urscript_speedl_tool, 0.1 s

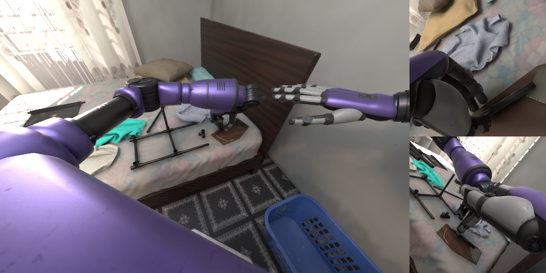R 409 398 429, -32 91 25, -71 -41 57, 85, tips 120 154 151, 60 256 163, 10 275 171, -40 259 164, -86 217 143. L 124 626 696, -2 100 -2, 64 0 -76, 23, tips 27 -60 216, 41 -111 218, 11 -107 218, -17 -71 112, -37 -69 101. Camera 670, 0 72 69, 100 1 0

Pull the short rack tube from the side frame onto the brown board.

speedl(in_tool([0.000, 0.000, 0.000, 0.00, 0.00, 0.00]), a=5) # right
rq_move(125) # right
set_thumb([0.000, 0.000, 0.000]) # right
set_index([0.000, 0.000, 0.000]) # right
set_middle([0.000, 0.000, 0.000]) # right
set_ring([0.000, 0.000, 0.000]) # right
set_little([0.000, 0.000, 0.000]) # right
speedl(in_tool([-0.005, -0.001, -0.109, 0.00, 0.00, 0.00]), a=5) # left
rq_move(239) # left
set_thumb([-0.006, 0.085, 0.023]) # left
set_index([0.006, -0.026, 0.008]) # left
set_middle([0.000, -0.042, 0.016]) # left
set_ring([0.000, 0.000, 0.026]) # left
set_little([-0.006, 0.001, 0.030]) # left
